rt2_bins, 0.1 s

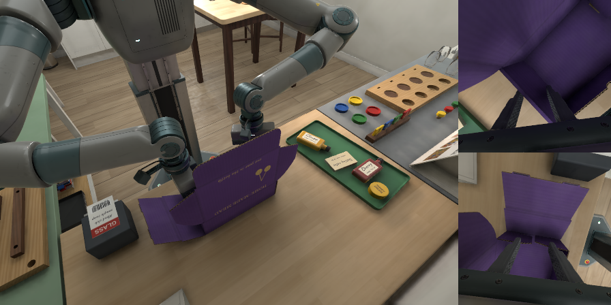R 509 -137 85, 0 0 -100, -100 -1 0, 65. L 512 113 61, 21 0 -98, -60 -79 -13, 54. Base. Camera 877 -192 674, -58 32 -75, 53 85 -5

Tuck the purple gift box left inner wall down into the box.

0 128 128 128 128 128 128 123 133 129 130 133 119 109 67 128 128 128
